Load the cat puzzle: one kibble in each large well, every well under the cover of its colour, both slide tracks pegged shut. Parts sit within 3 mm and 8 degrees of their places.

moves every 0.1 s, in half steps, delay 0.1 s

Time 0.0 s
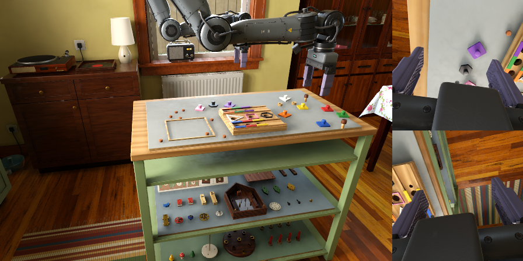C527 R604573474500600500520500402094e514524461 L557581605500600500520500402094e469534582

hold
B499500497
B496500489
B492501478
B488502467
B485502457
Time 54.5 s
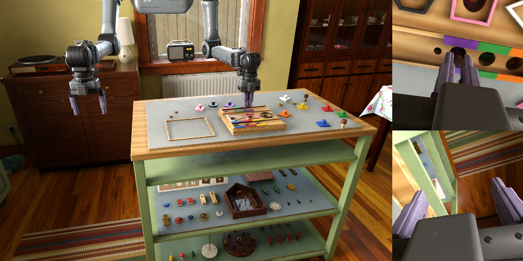C527 R398600489500600500400500492094e396550580 L561619551500600500402500480013e521565632

L498526499
L500520500500500500504
hold
L500502500
hold
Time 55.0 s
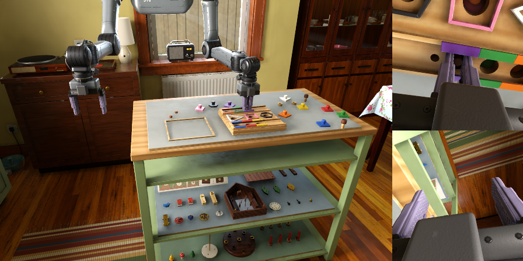C527 R398600489500600500400500492094e396550580 L561624551500600500402500480016e521565632

hold
hold
hold
L494476500500502500500
L482454502500504500509
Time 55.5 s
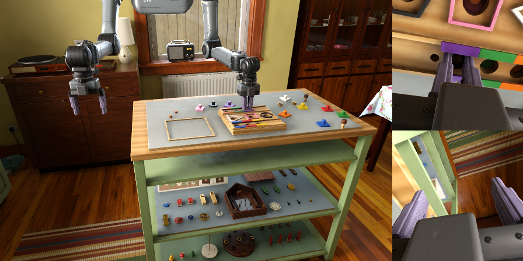C527 R398600489500600500400500492094e396550580 L560623551500600500402500480017e521565632

L449456504500510500500
L413472510500516500500
L395486512500518500500
L393496511500518500500
L394498509499518502500
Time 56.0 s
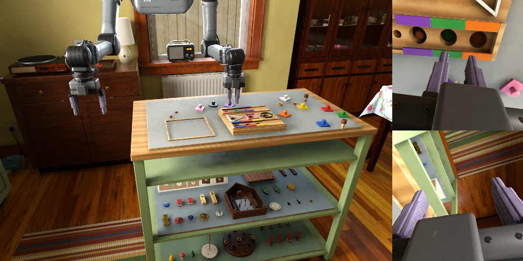C527 R398600489500600500400500492094e396550580 L541615553501600500400501493026e519566640

L393500511499518502500
L391500512502518501500
L393500511502518501500
L394500509499518502500
L393502511499518502500
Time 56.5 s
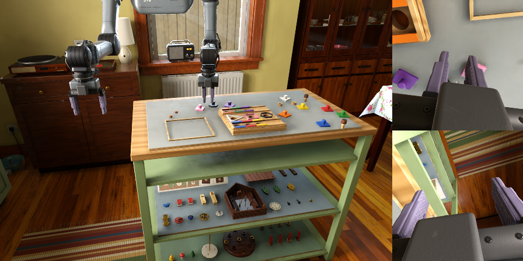C527 R398600489500600500400500492094e396550580 L511615556501600500400501510026e520565646

L393502511500518500500
L394502509500518500500
L397504508499518502500
L402510510501516503500
L429518507501512503500
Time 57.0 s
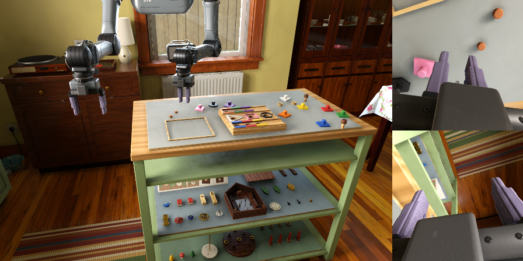C527 R398600489500600500400500492094e396550580 L482616559500600500404501527026e521566642

L460522504500508500500
L484516503500504500500
L496506500
hold
hold
